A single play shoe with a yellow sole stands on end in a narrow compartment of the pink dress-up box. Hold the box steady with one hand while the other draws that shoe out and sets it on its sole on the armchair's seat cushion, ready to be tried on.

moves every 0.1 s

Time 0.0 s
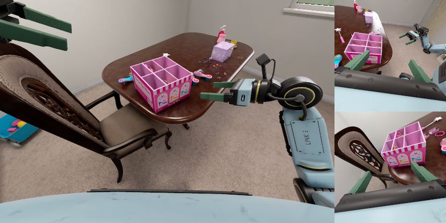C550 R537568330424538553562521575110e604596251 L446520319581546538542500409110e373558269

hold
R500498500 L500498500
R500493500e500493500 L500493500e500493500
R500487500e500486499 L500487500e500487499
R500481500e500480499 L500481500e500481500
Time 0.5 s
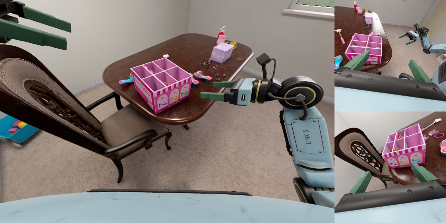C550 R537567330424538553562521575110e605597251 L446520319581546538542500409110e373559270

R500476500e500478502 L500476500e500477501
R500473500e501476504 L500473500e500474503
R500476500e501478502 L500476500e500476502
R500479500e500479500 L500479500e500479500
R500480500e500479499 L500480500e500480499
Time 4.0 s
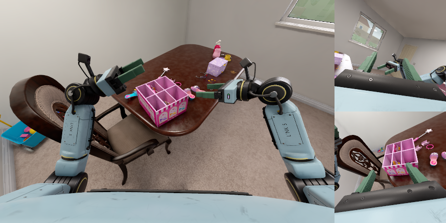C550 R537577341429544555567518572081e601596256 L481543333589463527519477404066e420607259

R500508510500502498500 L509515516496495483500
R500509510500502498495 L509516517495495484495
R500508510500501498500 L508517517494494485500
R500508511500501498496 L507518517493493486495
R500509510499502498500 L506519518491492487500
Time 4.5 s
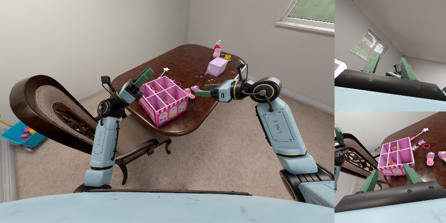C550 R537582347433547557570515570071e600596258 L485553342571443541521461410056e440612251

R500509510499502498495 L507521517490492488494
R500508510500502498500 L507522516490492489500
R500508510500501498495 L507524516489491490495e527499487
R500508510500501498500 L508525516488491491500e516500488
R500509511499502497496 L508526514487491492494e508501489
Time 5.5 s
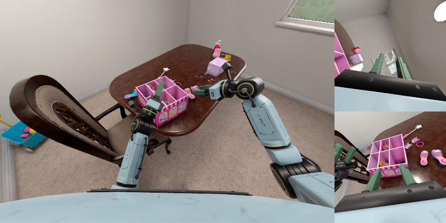C550 R537591358440553560575511566052e595596264 L493579357537459583528420447034e459612238

R500502502
L500500500500500500500
hold
hold
R500503504499501499495 L504510503493498500495
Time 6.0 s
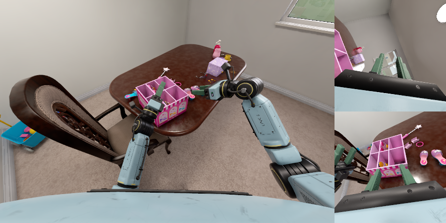C550 R537592358440553560575511566052e595596264 L493580357536460584529419449032e460611238

R500507509499501498491 L507520505486495500490
R499509511500501498500 L508522505483494501500
R499509511500501498496 L508521504483495502495
R499509511500501498500 L506521503483496503500
R500509511500502498500 L506522503482496504497
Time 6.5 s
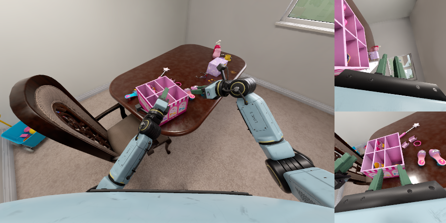C550 R536596364443556561576508564039e593596267 L498591360529490595535409479016e443613245

R500509510499502498500 L507520502482497505500
R499508510499501498496 L506518502482497506500
R499508510500501498500 L505516502483498506500
R499509510500502498500 L504515502483499507500
R500509510500502498500 L504513501483500507500
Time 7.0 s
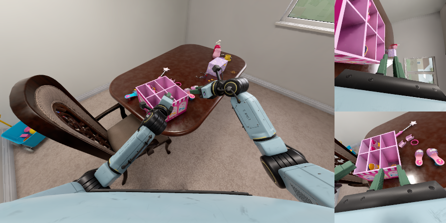C550 R536601369447558561578506562035e590595270 L500600361524520595545411508016e437610257

R500508510500501498500 L503512501483500507500
R499508510500501498500 L503511502483500508500
R499508510499501498500 L503509503483501508500
R499509510499501498500 L502508503483501508500
R499508510500502498500 L501508503484501508500
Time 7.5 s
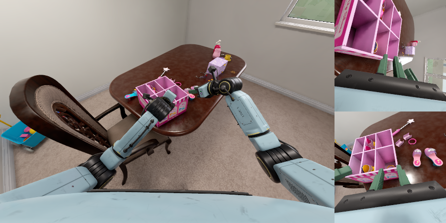C550 R535606375451561562580504560035e587594273 L502606362519555582558427535016e441605268

R499508510 L501507503484502509500
R499509510500501498500 L501506504483503509500
R499509510500501498500 L501506505484503508500
R499508510500501498500 L500506505484502508500
R499507509499501499500 L500505505484502509500
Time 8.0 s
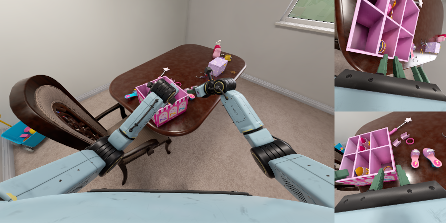C550 R535610380454563563581501558035e584593277 L502609364512579561570450551016e447597281

R499507508499501499500 L500504506485503509500
R499506507500501499500 L500504506485503508500
R499505506500501499500 L500503507484503508500
R500505506500501499500 L500502507484503508500
R500504505500501499500 L500502508484503507500
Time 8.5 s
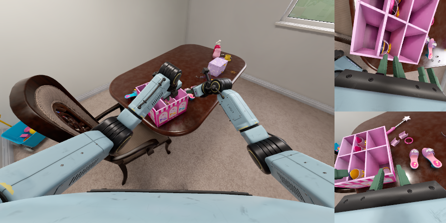C550 R534614384456564563582500557035e581592279 L503611368501594534579478557016e456583292

R499503504 L500502508485504507500
R499502503 L500501507486503507500
R500502502 L499501505489502505500
L499501503493502503500
L499501502497501501500
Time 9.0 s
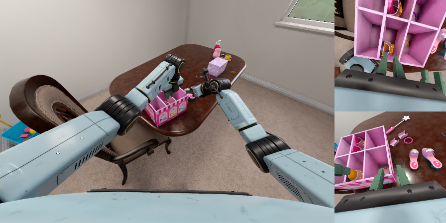C550 R534615385456564563582500557035e580591280 L502612371494599515583497556016e465566300

R500500500 L500500501499500500500
L500500500
hold
R499501501 L499501500
R497504504 L499504501
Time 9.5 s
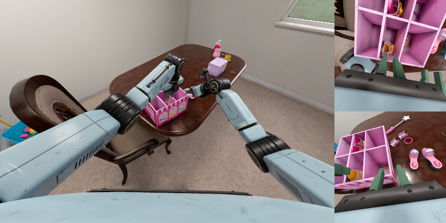C550 R534615385456564563582500557035e580591280 L503612371494599515583497556016e465565300

R493509508500500499500 L499507502
R490514511 L498510503
R488516513 L497512503500499500500
R489514514 L498513503
R491513513 L498513503
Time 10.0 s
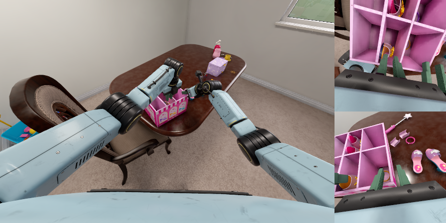C550 R528622391457564563582500557035e573589285 L502618372494599514582497557016e466564300

R492512512 L499513502
R493511511 L500513500
R494508509 L500513500
R496507507 L500513500
R497504504 L500510500
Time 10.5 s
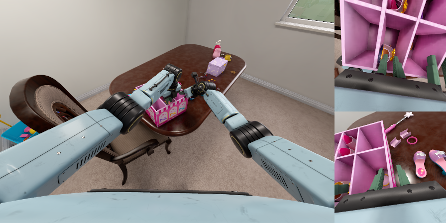C550 R525627396457564563582500557035e567585289 L501625373494599514582497557016e468564300

R499501501500500500495 L500508500
L500505501
L500502501
hold
hold
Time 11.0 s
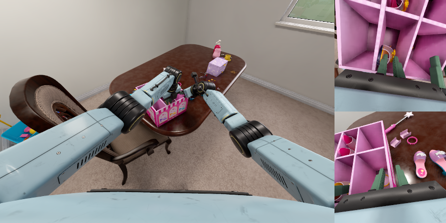C550 R525627396457564563582500557031e567585290 L501627373494599515582497557016e469563300

R500500500500500500495 L500500500500500500495
hold
R500500500500500500495 L500499500500500500497
R500500500
R500500500500500500495 L500500500500500500497
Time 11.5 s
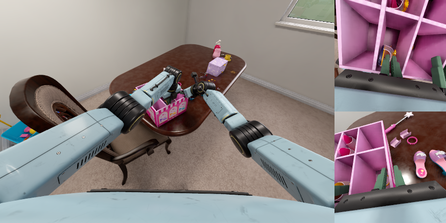C550 R525627396457564563582500557016e567585290 L501627373494599515582497557004e469563300

hold
R500500500500500500495
R500500500
R500500500500500500497
L499501499500500500505
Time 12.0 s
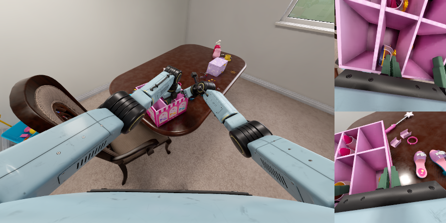C550 R525627396456564563582500557007e567585290 L501627373494599515582496557003e469563300

R501500500500500500497
hold
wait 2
L500498500
L500494500
L500485500
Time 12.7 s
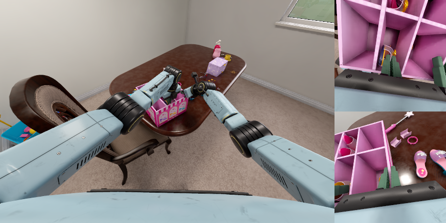C550 R525627396456564563582501557007e567585290 L501625373494599515582496557003e468564300

L499477500
L500469500
L500463499500500500500
L498459498501500498500
L496456498502501497500
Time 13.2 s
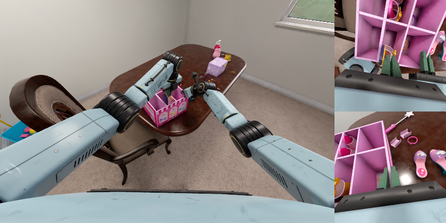C550 R525627396456564563582501557007e567585290 L501608372496599516582495557003e464565301

L494454497503501495500
L492453496504501494500
L487457496506499494500
L482461499508497494500
L475470503509494494500
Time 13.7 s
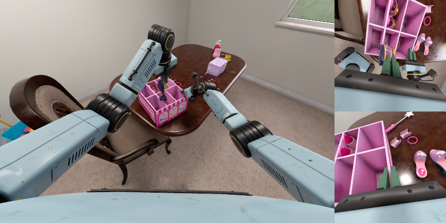C550 R525627396456564563582501557007e567585290 L495584371506596526580480556003e454567302

L468479506510491495505
L464487506511489496500
L464492505512488497500e478519492
L465497504511487497500e481521489
L467500503509487497500
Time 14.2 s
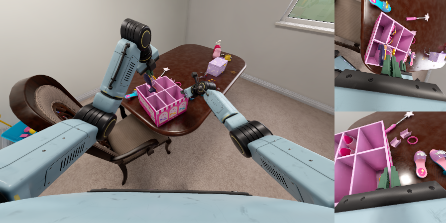C550 R525627396456564563582501557007e567585290 L477577373506588547566462565002e442576299

L467503502509488496500
L467506500509488496500
L467509498508487496500
L468512498508486496500
L468516498508486496500
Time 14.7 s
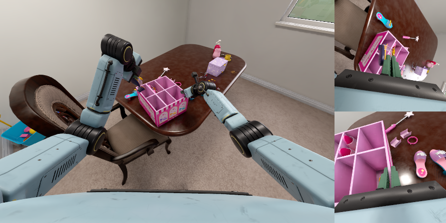C550 R525627396456564563582501557007e567585290 L459581373499579561546446571002e431587291

L467519497507486496500
L467522496507485496500e490522474
L467526495507485496500
L467530495507485497500
L467533495507484497500
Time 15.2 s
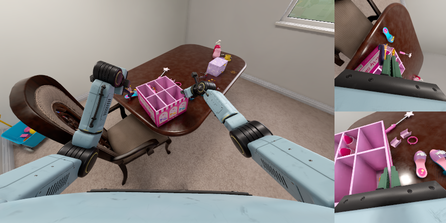C550 R525627396456564563582501557007e567585290 L441594371487571569522434572002e425598277

L468536495507484496500
L468538494506484496500
L469540494506484497500
L470541495505484497500e505513476
L472543496505485497500
